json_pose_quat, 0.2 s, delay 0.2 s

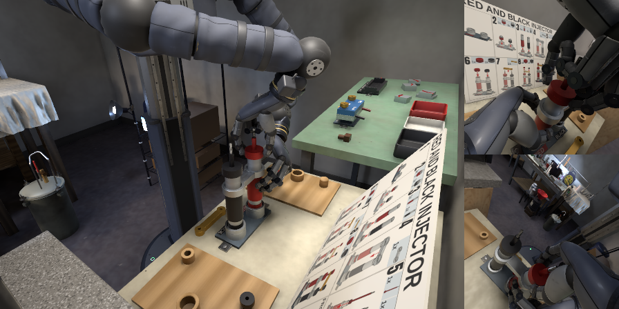R 428 46 193, 0 0 -100, -79 -61 0, 39, tips 15 20 125, 23 74 126, 6 74 126, -10 40 66, -22 39 60. L 427 48 105, 7 -82 -57, -100 -9 0, 30, tips 16 -23 124, 24 -68 126, 6 -69 125, -10 -43 56, -22 -41 51. Base. Camera 883 -253 475, -78 41 -47, 49 87 -6
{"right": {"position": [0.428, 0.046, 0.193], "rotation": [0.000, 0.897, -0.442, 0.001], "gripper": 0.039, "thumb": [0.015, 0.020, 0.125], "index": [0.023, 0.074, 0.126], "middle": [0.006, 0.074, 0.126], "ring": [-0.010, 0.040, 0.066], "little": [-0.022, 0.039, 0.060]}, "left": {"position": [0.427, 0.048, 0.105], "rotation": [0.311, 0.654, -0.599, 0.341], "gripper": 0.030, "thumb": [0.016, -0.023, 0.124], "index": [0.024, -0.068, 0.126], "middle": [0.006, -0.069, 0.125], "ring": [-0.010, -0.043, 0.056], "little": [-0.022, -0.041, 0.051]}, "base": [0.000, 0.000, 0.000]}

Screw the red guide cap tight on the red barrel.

{"right": {"position": [0.428, 0.046, 0.191], "rotation": [0.001, 0.814, -0.581, 0.001], "gripper": 0.020, "thumb": [0.018, 0.049, 0.115], "index": [0.022, 0.058, 0.122], "middle": [0.006, 0.060, 0.121], "ring": [-0.010, 0.040, 0.063], "little": [-0.021, 0.039, 0.057]}, "left": {"position": [0.426, 0.048, 0.102], "rotation": [0.311, 0.655, -0.599, 0.339], "gripper": 0.015, "thumb": [0.017, -0.052, 0.115], "index": [0.021, -0.052, 0.121], "middle": [0.006, -0.056, 0.121], "little": [-0.021, -0.041, 0.051]}}
